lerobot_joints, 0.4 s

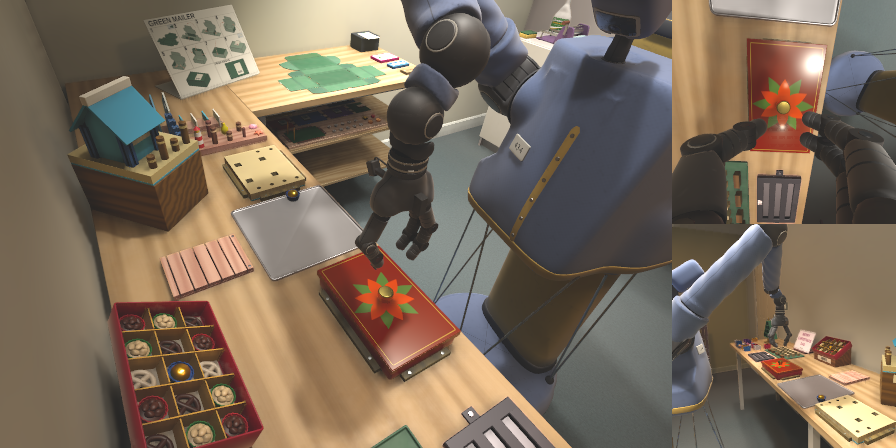R joints 136 5 -113 111 -54 37 5, 577 156 179, -3 0 -100, -97 -23 3, 45, tips 0 -34 177, 15 33 178, -15 33 178. Torso joints 497. Base. Camera 855 599 674, -26 -71 -65, -95 31 5
{"j1.pos": 135.9, "j2.pos": 4.8, "j3.pos": -113.2, "j4.pos": 111.3, "j5.pos": -54.4, "j6.pos": 37.2, "j7.pos": 5.5, "grip.pos": 30, "thumb_x.pos": 0.0, "thumb_y.pos": -34.4, "thumb_z.pos": 176.7, "index_x.pos": 15.2, "index_y.pos": 33.1, "index_z.pos": 178.3, "middle_x.pos": -15.2, "middle_y.pos": 33.1, "middle_z.pos": 178.2, "t1.pos": 497.5, "forward.pos": 0.0, "left.pos": 0.0, "turn_left.pos": 0.0}

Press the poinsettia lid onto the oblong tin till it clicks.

{"done": true}
